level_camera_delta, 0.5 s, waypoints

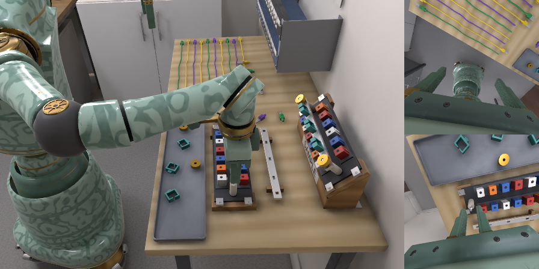R 48 531 469, 0 100 0, -1 0 100, 22. L -184 397 1004, 0 100 0, 27 0 -96, 110. Camera 625, -3 67 75, 100 4 0

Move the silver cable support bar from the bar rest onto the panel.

R548488551500416501505 L500500500
